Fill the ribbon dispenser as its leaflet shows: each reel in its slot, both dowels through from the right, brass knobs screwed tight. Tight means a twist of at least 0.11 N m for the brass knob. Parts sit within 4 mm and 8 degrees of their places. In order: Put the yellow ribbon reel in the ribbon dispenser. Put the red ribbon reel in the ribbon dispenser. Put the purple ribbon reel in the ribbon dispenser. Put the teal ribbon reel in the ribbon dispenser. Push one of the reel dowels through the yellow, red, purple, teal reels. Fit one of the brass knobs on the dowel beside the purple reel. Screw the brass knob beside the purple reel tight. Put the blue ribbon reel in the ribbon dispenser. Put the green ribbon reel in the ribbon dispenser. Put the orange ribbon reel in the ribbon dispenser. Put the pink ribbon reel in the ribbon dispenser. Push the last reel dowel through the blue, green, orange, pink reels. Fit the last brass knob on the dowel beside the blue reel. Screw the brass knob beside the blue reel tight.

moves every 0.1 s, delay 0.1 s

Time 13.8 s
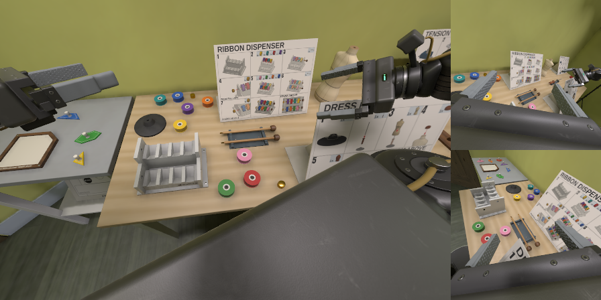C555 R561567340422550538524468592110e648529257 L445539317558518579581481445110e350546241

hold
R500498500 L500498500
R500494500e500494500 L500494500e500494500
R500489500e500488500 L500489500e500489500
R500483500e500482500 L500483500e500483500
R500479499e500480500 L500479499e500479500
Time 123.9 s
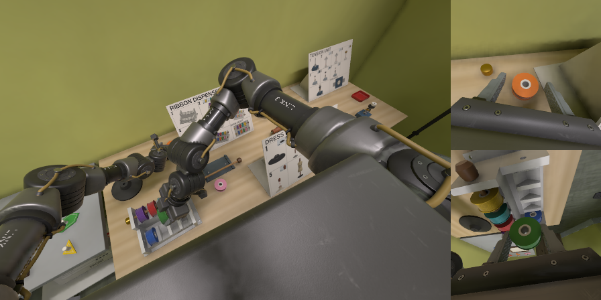C556 R448652280450584479550508414057e511570348 L425676381493555583600500509077e401594284

R505536492e507535493
R502525498e506522496
R500512500
hold
R500500500
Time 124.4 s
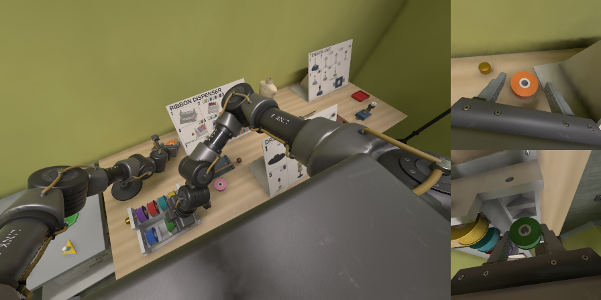C556 R449663278450584479550509414057e513581346 L425676381493555583600500509077e401594284

hold
L500500500
R500502501 L500502501
R500506501 L500504502
R499510501 L499507502
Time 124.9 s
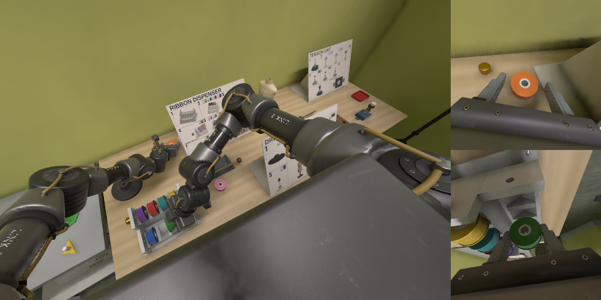C555 R449664279450584479550509414057e513581346 L425676381493555583600500509077e401594285

R499513501500500501500 L499509502
R500514501 L500510502
R500514501 L501509502
R500512502 L500508501
R500509501500500500514 L500506500500500500469
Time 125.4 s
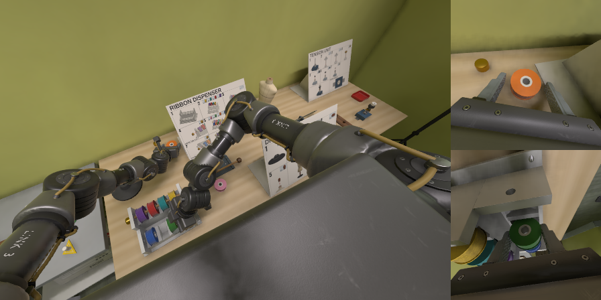C556 R449671279449583479550509414057e515587345 L425681382493555583600500509077e405598284

R500506500500500500507 L500504500
L500502500
hold
hold
hold
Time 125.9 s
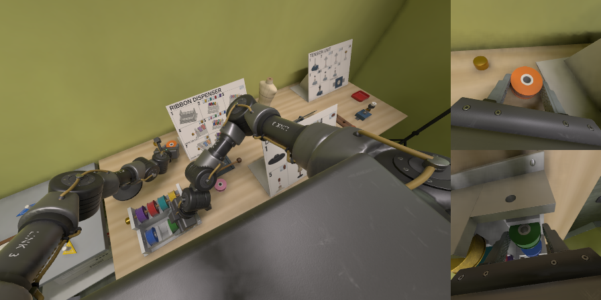C556 R449673279449583479550509414064e516589344 L425683382493555583600500509057e407600284

hold
R500494500 L500493499
R500484499e494486503 L500483498
R502470499501499500500e491474506 L500470494499498498500
R504458500502498499504e488462509 L501458486498496495500
R510455511506492498500e491450512 L503456472495491489500
R517458528513484497507e497439515 L504459457491484482500
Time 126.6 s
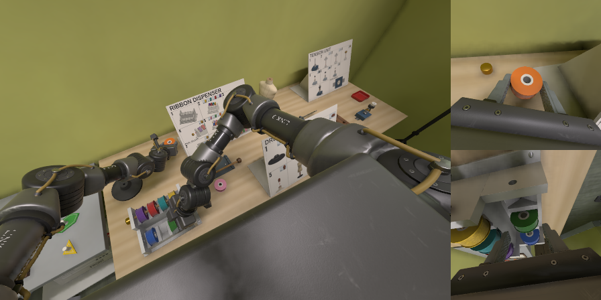C556 R449662279449584479551510415064e513580346 L425672379492556583599497511057e397591284

R523465541518477496500e505435515 L505464448489480478500
R525470548520474496503e513440512 L506465445489479477500
R526474550520473496500e517445511 L507467445489479477500
R526477549520474495500 L506468446489479477500e490506486
R525481549520474495500 L506471446488479477500e494499495
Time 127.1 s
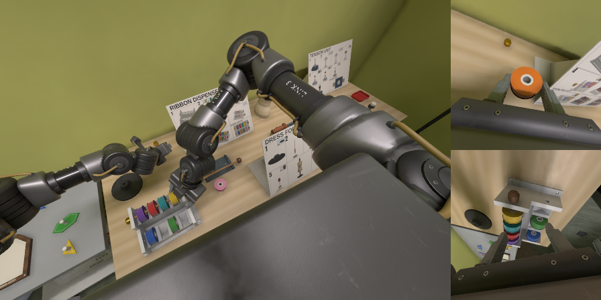C555 R460644299460591488579527446074e517550353 L428653354491572569583467544057e379588272

R524485549520474496500 L505476445488478477500e494482504
R524490550520474496504 L505482444487477477500e488465507
R524494550521474496500 L507487442486477476500e484455504
R524498550521474496500 L508493441486477476500e479459496
R524502551522473495500e531502508 L508498438486477475500e477471484
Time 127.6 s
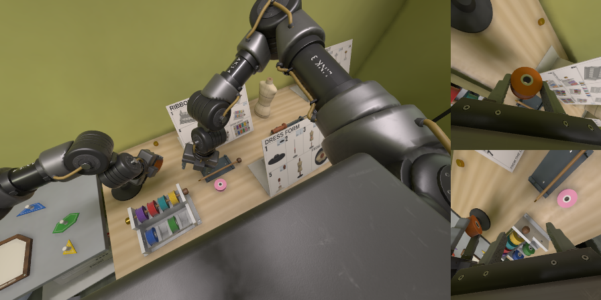C556 R472637324468595505595532498078e529534356 L432641326502585552543452577057e372577271

R523506551521473495500e538514511 L509504439486477474500e475491472
R523511551521473496500e544524511 L510508439486477474500
R523513549521474496500e547529509 L510511440487477474500
R522512547520475496500e547524505 L511513440487477474500
R518510540517479497500e542520502 L510516443488478475500
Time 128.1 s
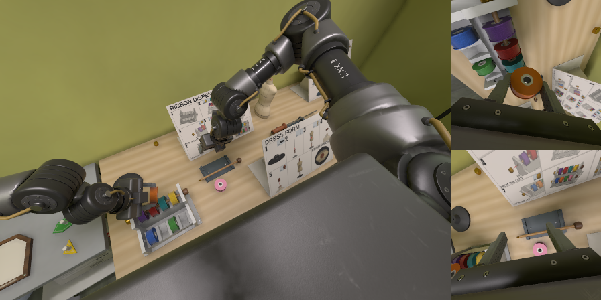C556 R484641350468591526584515552078e549541361 L436643295523590537487465593057e360574256

R513507529513484498500e537521500 L509520446489479476500
R508504517508490499500e526516499 L506526459491484481500
R504502508e512509499 L502533478495491489500e500530443
R500500503502499500500 L500535493498496495500e506526464
L499531500
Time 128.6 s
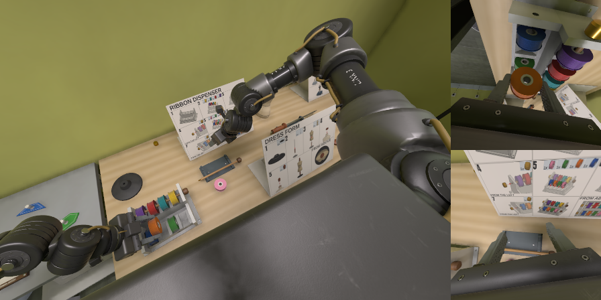C555 R490644364464587535569500572078e565549362 L440656273543584533451491587057e354591220

R500501500500500500500 L499520502
L499510500
hold
hold
hold
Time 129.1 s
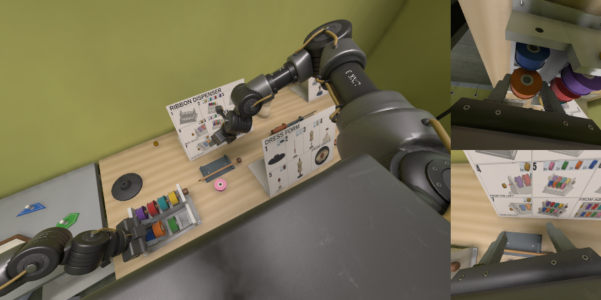C556 R490644364464586535569500572078e565550361 L439663273544584533450491586057e356594217

L501504500
L501508500
L501512501
L500513501
L500514500
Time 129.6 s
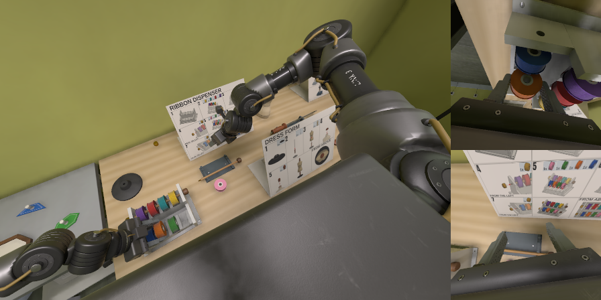C556 R490644364464586535569500572078e565550361 L440666274544584533450492586057e357596217

L499512501
L500510501
L500508501500499500514
L500505500500499500507
hold
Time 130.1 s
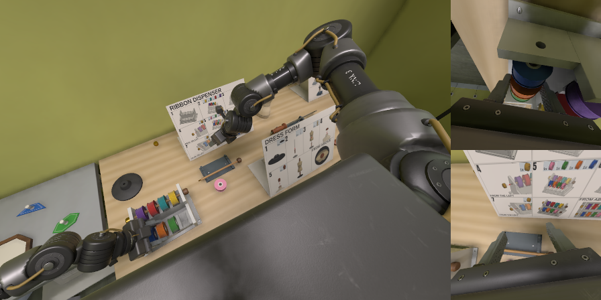C556 R490644364464586535569500572078e565550361 L440672274543584533450492586059e358599215

hold
hold
hold
L500498500
L500490499
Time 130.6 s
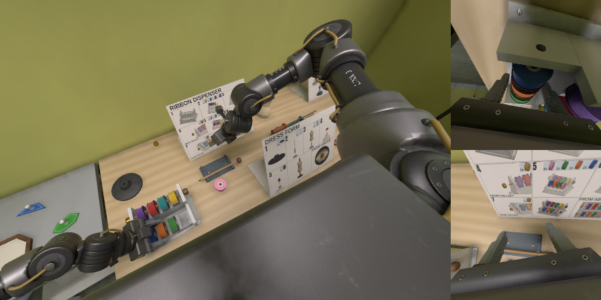C556 R490644364464586535569500572078e565550361 L440673274543584534450492586064e358599215

L501480499
L503466499501502501500
L506457501503505503503
L512461508507512509500
L519472515512519515506e509491563
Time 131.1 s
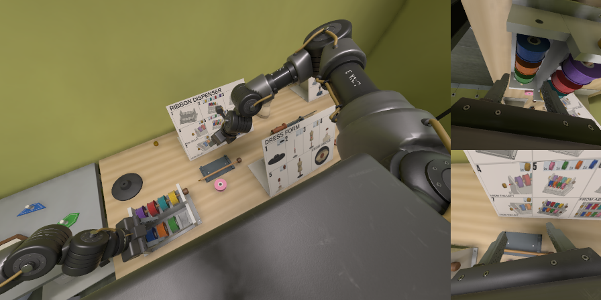C555 R490644364464586535569500572078e565550362 L442656275541584535457485589064e356593224

L523482521514524518500e519496574
L523487522515525518500e526493574
L523488522515526519500e533491577
L522489522515525519505e540481578
L523491522515525518500e545470576
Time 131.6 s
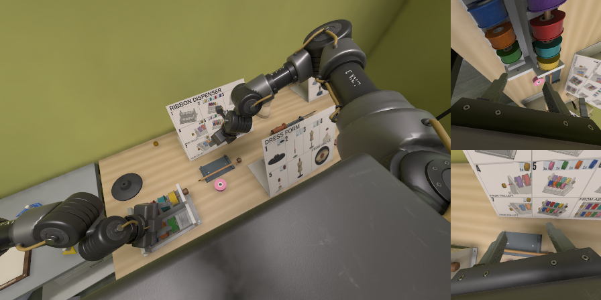C556 R490644364464586535569500572078e565550361 L452649284532586541502457590075e365590253

L523494522515525518500e550460572
L523497522516525519500e555460565
L522499522515524519500e555472551
L523503521515524518500e550484535
L523506521515524518503e540495524
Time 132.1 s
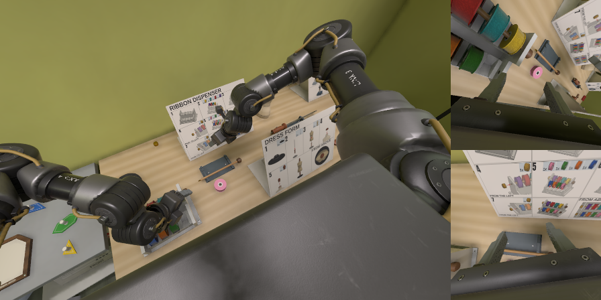C556 R490644364464586535569500572078e564549361 L464647295524582551554445563075e390575287

L523509522515525518500e526510509
L523512521515524518500e508528496
L520513517513521515500e494528488
L516513514511518513500e487519487
L515513513510516511500e488510490
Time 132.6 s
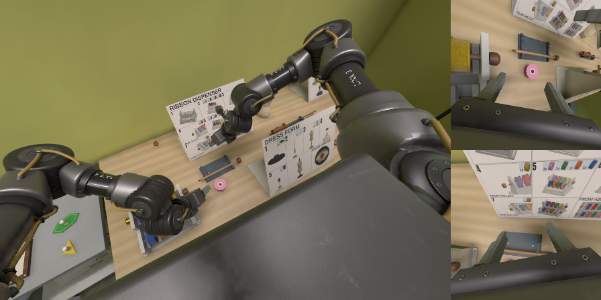C556 R490644364464586535569500572078e564549361 L475653306523575561587456521078e401580291

L517512514510516511500e497503498
L517512514511517511500e513492509
L518513515511518512500e526486517
L520516519513520514500e534491517
L524520521514523516500e535502512
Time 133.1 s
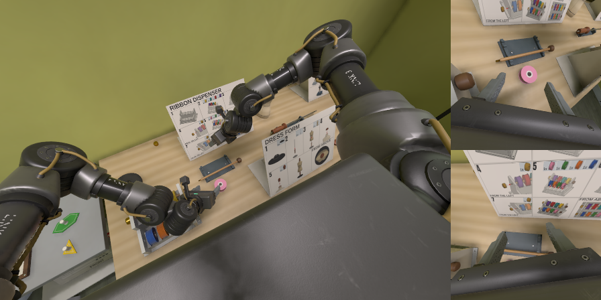C556 R490644364464586535569500572078e565550361 L484661313527569567596476486078e404581292

L523526521513521514500e527517503
L520530520510516511500e516528494
L513528515506509506500e506532488
L507521509502504502500e499526487
L502511503e497516491
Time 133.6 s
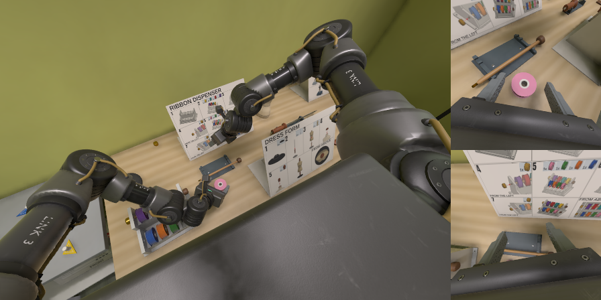C556 R490644364464586535569500572078e565549361 L493674323533563570591500458078e416590293

L500504500
hold
L500500500
hold
L500504501e499506497
L501511502e498515491
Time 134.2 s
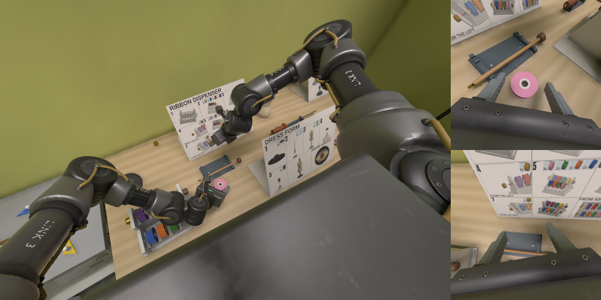C556 R490644364464586535569500572078e565550361 L494676324533563570590500457078e415594290

L501516502e497522486
L500517501e497523484
L500513501501500500468e497517488
L500506500e499509494
hold
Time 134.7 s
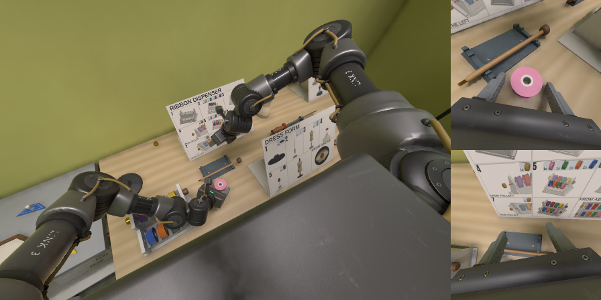C555 R490644364464586535569500572078e565550361 L494683325533563570590500457078e414603285

hold
hold
hold
L500495499
L499485498e489499496
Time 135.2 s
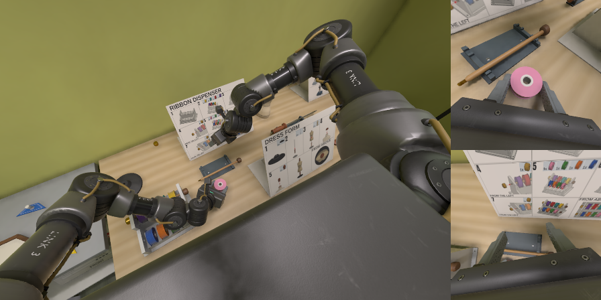C556 R490644364464586535569500572078e565550361 L494682324533563571590500457057e413603284

L497473496498498498500e477504488
L494463492495494494500e469505483
L489464488492488489500e470506481
L485476485488481485500
L484487483485477482500
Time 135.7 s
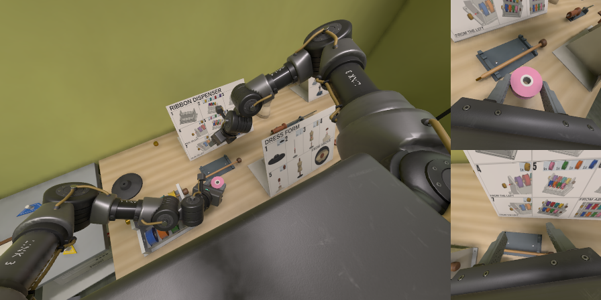C555 R490644364464586535569500572078e565550361 L491668320531565569594487469057e403605278

L484491482483476480500
L484491482483476480500
L483492481483476481500e490526461
L483491481484476481500e496521470
L483491481483476480500e501516479
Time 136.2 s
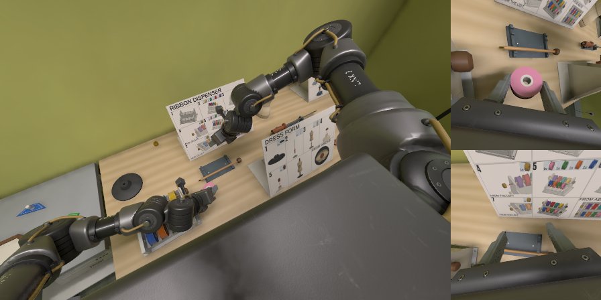C555 R490644364464586535569500572078e565550362 L482663311528574561586453518057e393617259

L483492481483476480500e503508489
L484493481482476481500
L484493481482476481500
L484492481482476481500e484478515
L485492481482476481500e477475511
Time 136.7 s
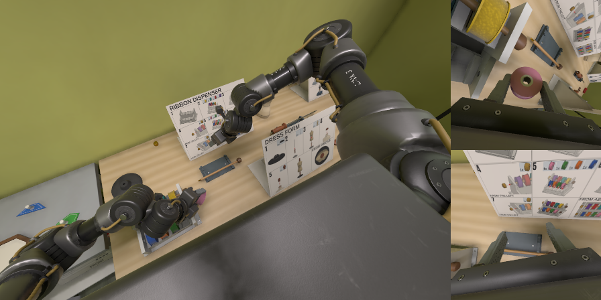C556 R490644364464586535569500572078e565549361 L474658301532580551548440564057e391620254

L485491481482476481500
L485491481483476481500
L486490481483476480500
L486489481483476480500
L486489481483476480500
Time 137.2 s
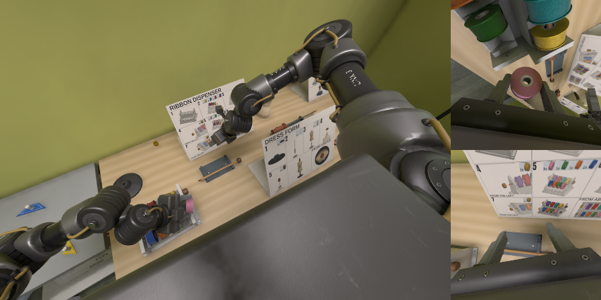C555 R490644364464586535569500572078e565549361 L465652290541581541489460591057e377610249

L486492482483477480500
L486498483484477480500
L488510487487482484500
L492524494493490491500
L496531500498496497500
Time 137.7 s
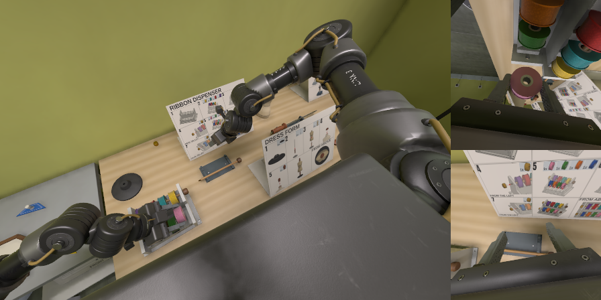C555 R490644364464586535569500572078e565549362 L459653284551578537452490587057e369609232

L499528502
L499519501
L499508500
hold
L500500500
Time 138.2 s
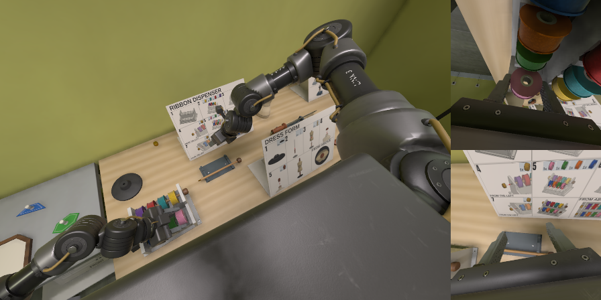C555 R490644364464586535569500572078e565549361 L458663284551577538450491586057e371615221

hold
hold
hold
L500504500
L499508500
L499512500499499500500
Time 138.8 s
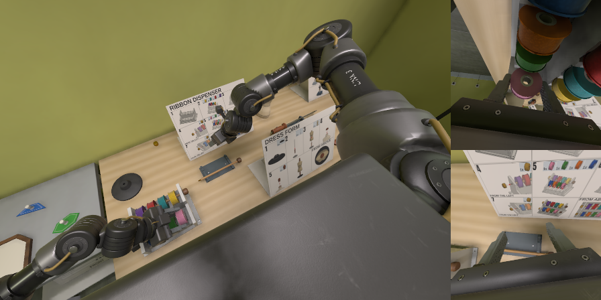C556 R490644364464586535569500572078e565549361 L458664284551577537450491586057e371615221

L498513501
L499514501
L499513501
L500510501
L500508500500500500514
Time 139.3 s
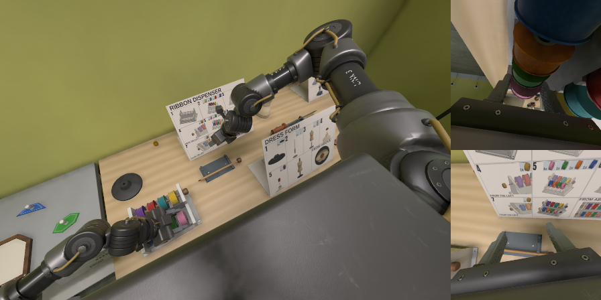C556 R490644364464586535569500572078e565549361 L458671284551578537450492586057e373618218

L500504500500500500507
hold
L500500500
L500498500
L500490499
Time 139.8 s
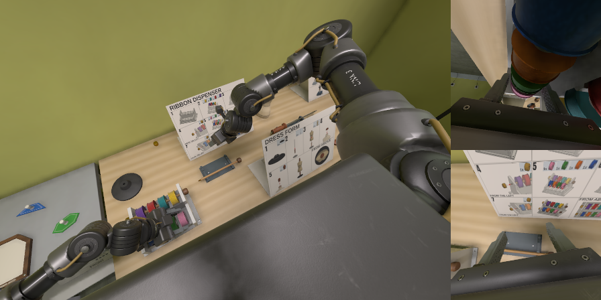C556 R490644364464586535569500572078e565549361 L458672284551578537450492586064e374619217

L501478498
L501462500501502501500
L500452502503507503503
L494456509508516508500e484469543
L489466516511524512506
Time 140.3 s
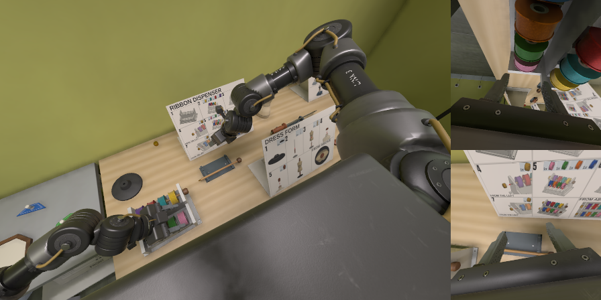C555 R490644364464586535569500572078e565549362 L457656285551578537456487589067e370613226

L487474520513528514500
L486477522514530515503
L486479521514530516500
L486479521514530516500
L487481522514530515500e496469526
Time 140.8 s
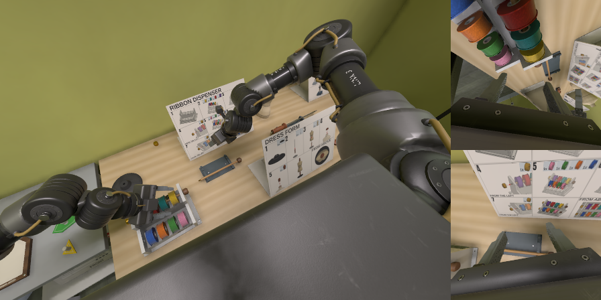C555 R490644364464586535569500572078e565549361 L451643295547583531510460591073e365598244

L486484522515529515503e495467522
L486488522515529515500e497472519
L486491522514529515500e498476516
L486493522514529515500e500481513
L485496522515529515500e501485510
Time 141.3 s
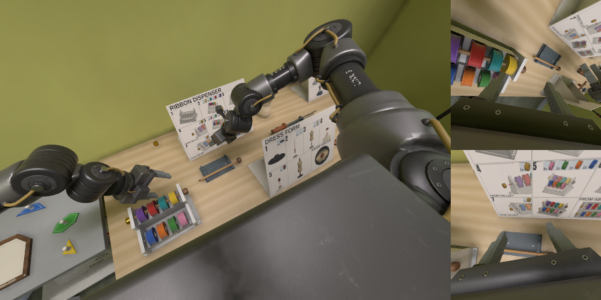C556 R490644364464586535569500572078e565550361 L443637306540587530563450559076e363583255

L485500522515529515500
L486503522514529515505
L486506522514529515500
L486509522515529515500
L486510523515529516500
